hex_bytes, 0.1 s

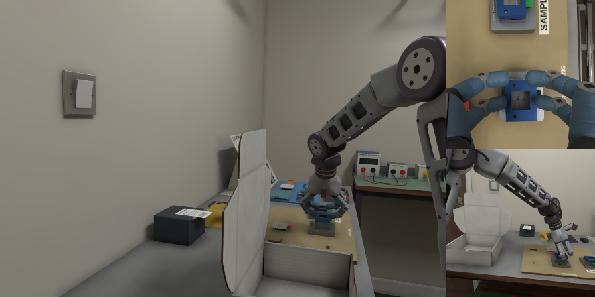R 316 300 1016, 13 90 41, 95 0 -32, 17, tips 18 -20 129, 18 13 128, -18 26 130, -18 -26 130. Camera 360, 0 10 99, 100 -2 0

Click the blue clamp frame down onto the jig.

7F97F881A7FA7DC801DD5800800800800800800800800800800800800
